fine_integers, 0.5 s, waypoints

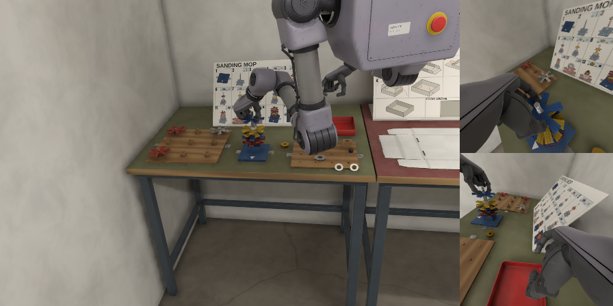R 551 -97 918, -34 22 -92, 63 77 -5, 20, tips 15 22 108, 23 71 109, 5 44 74, -11 40 66, -27 38 59. L 435 276 932, 21 -23 -95, -67 -74 3, 18, tips 15 -23 124, 22 -67 125, 5 -45 62, -12 -43 56, -28 -40 51. Base. Camera -851 521 1494, 88 -10 -47, -17 -98 -10
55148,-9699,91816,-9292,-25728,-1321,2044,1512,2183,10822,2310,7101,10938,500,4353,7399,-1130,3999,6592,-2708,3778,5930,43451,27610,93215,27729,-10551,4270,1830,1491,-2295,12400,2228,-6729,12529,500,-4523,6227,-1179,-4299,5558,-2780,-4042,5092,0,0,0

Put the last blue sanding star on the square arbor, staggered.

55137,-9707,91811,-9292,-25727,-1321,2037,1505,2155,10821,2350,7187,10915,500,4365,7377,-1150,3997,6568,-2715,3776,5938,43376,27635,92087,27728,-10555,4285,282,1797,-3896,12004,2028,-5124,12027,500,-4525,6218,-1168,-4303,5550,-2761,-4053,5093,4,-6,-1
